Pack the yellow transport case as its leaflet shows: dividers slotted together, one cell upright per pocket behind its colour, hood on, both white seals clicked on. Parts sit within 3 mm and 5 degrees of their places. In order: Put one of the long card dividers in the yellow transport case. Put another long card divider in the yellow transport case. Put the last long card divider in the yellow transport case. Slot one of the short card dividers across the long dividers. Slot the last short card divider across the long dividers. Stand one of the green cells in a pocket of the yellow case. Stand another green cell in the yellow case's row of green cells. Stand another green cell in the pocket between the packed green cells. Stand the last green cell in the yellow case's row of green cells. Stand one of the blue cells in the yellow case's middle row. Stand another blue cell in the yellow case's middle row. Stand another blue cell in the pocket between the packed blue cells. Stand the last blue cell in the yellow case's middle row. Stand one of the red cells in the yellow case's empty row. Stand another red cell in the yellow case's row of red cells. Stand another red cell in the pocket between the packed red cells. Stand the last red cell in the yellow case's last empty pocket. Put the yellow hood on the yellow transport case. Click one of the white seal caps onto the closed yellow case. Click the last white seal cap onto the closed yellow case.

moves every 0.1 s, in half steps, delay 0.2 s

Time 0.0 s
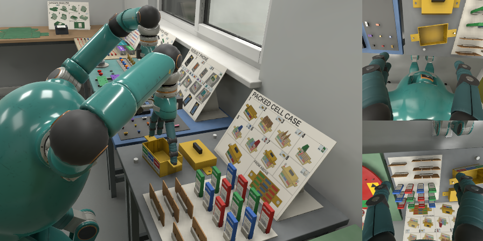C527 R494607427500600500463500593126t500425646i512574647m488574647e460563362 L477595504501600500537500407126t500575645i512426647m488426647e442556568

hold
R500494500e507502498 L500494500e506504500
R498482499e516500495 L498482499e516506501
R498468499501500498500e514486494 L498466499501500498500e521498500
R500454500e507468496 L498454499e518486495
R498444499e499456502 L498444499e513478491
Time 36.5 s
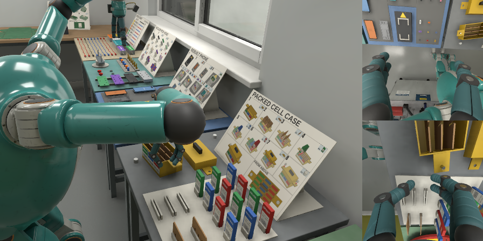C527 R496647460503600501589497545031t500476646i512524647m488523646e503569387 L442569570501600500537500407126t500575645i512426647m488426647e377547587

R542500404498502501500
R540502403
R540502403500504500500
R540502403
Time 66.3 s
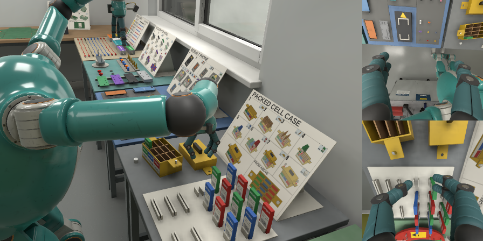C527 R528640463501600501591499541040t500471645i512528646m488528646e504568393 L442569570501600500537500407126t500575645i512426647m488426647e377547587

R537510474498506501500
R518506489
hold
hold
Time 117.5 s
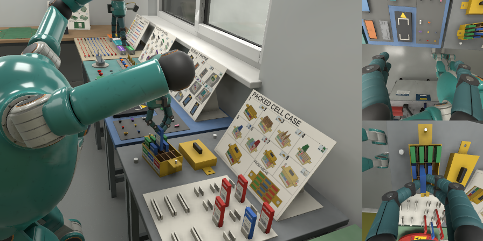C527 R487634493504600501583496555006t500489645i512512646m488511647e499554423 L442569570501600500537500407126t500575645i512426647m488426647e377547587

R498544499t500523487m500479489
R498538499
R499528498
R500514500
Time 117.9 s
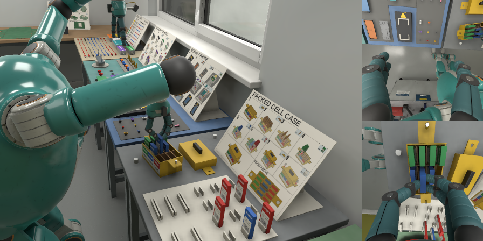C527 R486643493504600501583497555006t500489645i512512646m488511647e500558425 L442569570501600500537500407126t500575645i512426647m488426647e377546587

hold
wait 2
R502502499t500512495i500490496m500489496
Rt500500501i500499500m500499500
Rt500499500i500501500m500501500
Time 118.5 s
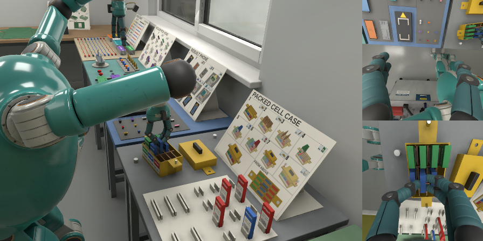C527 R486645493504600501583496555006t500489645i512512646m488511647e500559425 L442569570501600500537500407126t500575645i512426647m488426647e377546587

Rt500498500i500503500m500503500
R500494500t500497499i500504500m500504500
R500488500t500492499i500508499m500508499
R498484499t500485500i500513500m500514500
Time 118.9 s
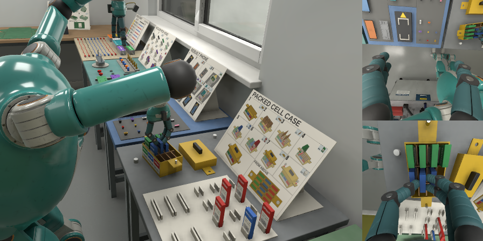C527 R487645493504600501583496555010t500486646i512514647m488513647e500559425 L442569570501600500537500407126t500575645i512426647m488426647e377546587

R501482498i500511500m500512500
R510486488t500492500
R523494474
R540500452500502500500
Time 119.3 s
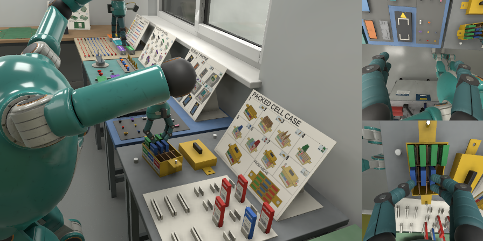C527 R487641493504600501583496555037t500472646i512526647m488526647e500557423 L442569570501600500537500407126t500575645i512426647m488426647e377546587

R556502433500504500500
R563502423499504502500e508496421
R566500420498504501500
R566498422
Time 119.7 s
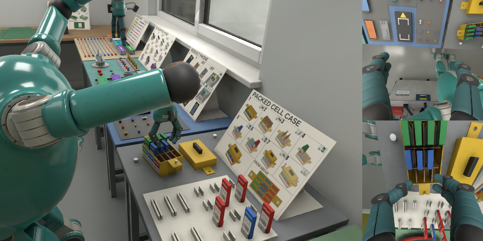C527 R495641483504600501584496554040t500471645i512528647m488528647e502557413 L442569570501600500537500407126t500575645i512426647m488426647e377546587

R568500421500502500500
R569502419500504500500
R566500420500504500500e488500431
R566500422500504500500e485498439
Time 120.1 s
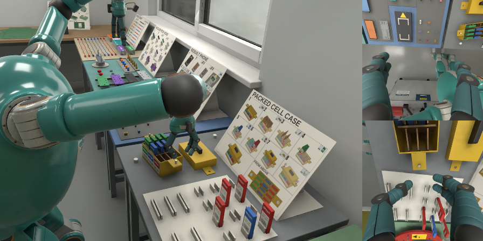C527 R511641463503600501585497552040t500471645i512528647m488528647e502558391 L442569570501600500537500407126t500575645i512426647m488426647e377547587

R566500420498504499500
R566502420498504501500
R568498421500504500500
R566500420500506500500
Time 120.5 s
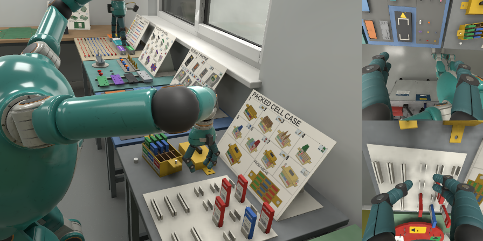C527 R523641448503600500587497550040t500471645i512528647m488528647e499559381 L442569570501600500537500407126t500575645i512426647m488426647e377546587

R566502420500506500500e487504467
R566502420500506500500
R566500422498506499500
R563500425498508501500
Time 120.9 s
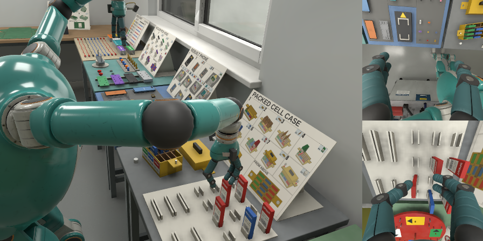C527 R540641428502600500589498546040t500471645i512528647m488528647e496561370 L442569570501600500537500407126t500575645i512426647m488426647e377547587

R559502430499508502500
R542502450500508500500
R526502468498508499500
R512502487498506499500
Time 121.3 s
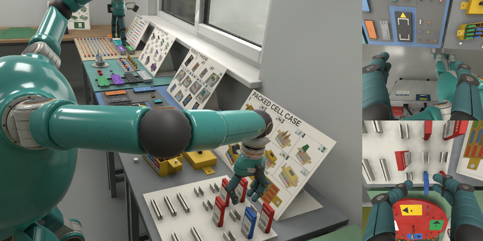C527 R552641413501600499591499541040t500471645i512528647m488528647e495564368 L442569570501600500537500407126t500575645i512426647m488426647e377547587

R503502497
hold
hold
R499514502t500504500i500496500m500495500
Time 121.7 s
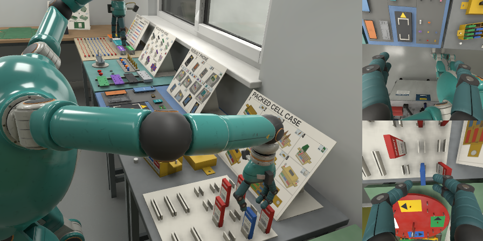C527 R555642409501600499593500538040t500471645i512528647m488528647e496565368 L442569570501600500537500407126t500575645i512426647m488426647e377547587

R501528502502500501500t500505500i500495500m500494500e505508506
R501534502t500505500i500495500e506508508
R502526501t500505500i500495500m500494500
R500516500t500505500i500495500m500494500
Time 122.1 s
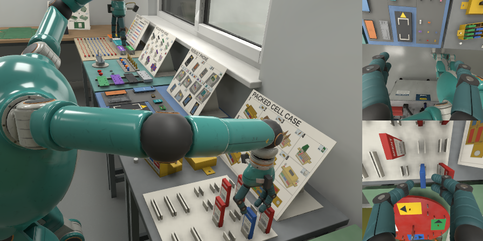C527 R556646409501600499593500537032t500475645i512525647m488524647e496566369 L442569570501600500537500407126t500575645i512426647m488426647e377547587

Rt500505500i500495500m500494500
R500500500t500505500i500495500m500494500
Rt500505500i500495500m500494500
R500500500500502500500t500505500i500495500m500494499
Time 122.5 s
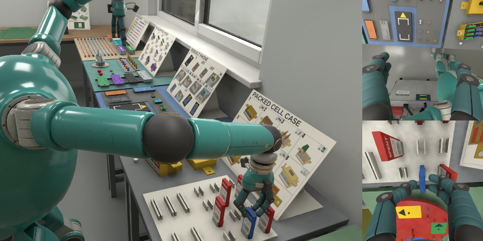C527 R556649409501600499593500538019t500481645i512518647m488517647e497567370 L442569570501600500537500407126t500575645i512426647m488426647e377547587

Rt500505500i500495500m500494499
Rt500505500i500495500m500494500
Rt500499500i500495500m500499500
Rt500504499i500497499m500497499
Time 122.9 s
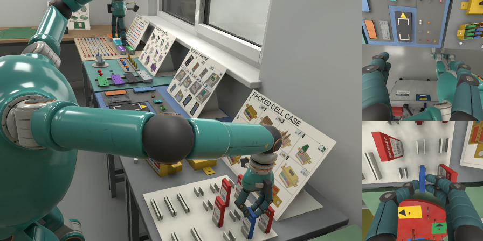C527 R556649409501600499593500537010t500486646i512514647m488512647e497567369 L442569570501600500537500407126t500575645i512426647m488426647e377547587

Rt500514494i500491496m500490495
R500492500t500524488i500485493m500483492
R500484500t500525486i500482491m500481490
R500478500t500525486i500481491m500480490
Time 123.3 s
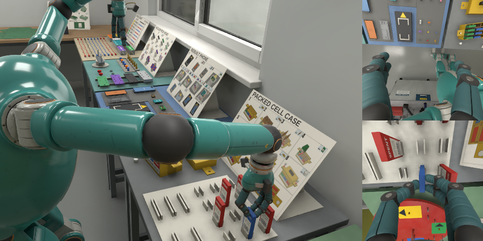C527 R556648409500600499593500537007t500487645i512512646m488511647e497566369 L442569570501600500537500407126t500575645i512426647m488426647e377547587

R498478499t500524487
R498472499
R499462502500498500500
R492442512500496500500
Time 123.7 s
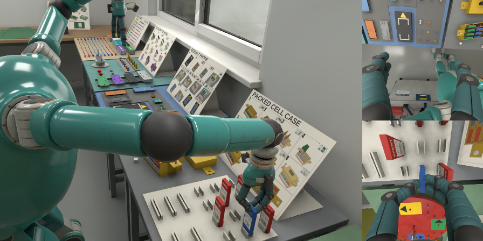C527 R555644409501600499593500537006t500488645i512511646m488510646e496565369 L442569570501600500537500407126t500575645i512426647m488426647e377547587

R481428528500496500500
R466430548500494500500e494464505
R455442566500494500500e495466515
R449460578500496500500
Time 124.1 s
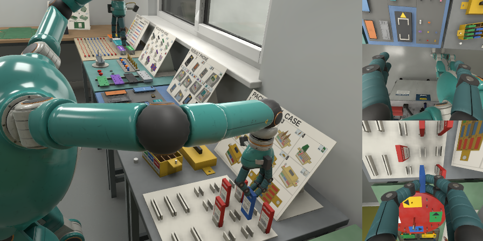C527 R553631414501600500592499539006t500488645i512511646m488510646e494561368 L442569570501600500537500407126t500575645i512426647m488426647e377547587

R445476584500496500500
R443488585500496500500
R442494587500496500500e511486539
R442500587500496500500e511484545
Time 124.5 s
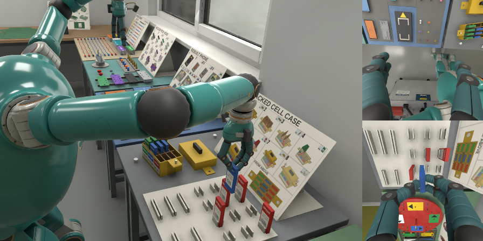C527 R541623431502600500590498543006t500488645i512511646m488510646e494555372 L442569570501600500537500407126t500575645i512426647m488426647e377547587

R442500587500496500500
R442502587500496500500
R444498587
R444498587502498501500e510488564
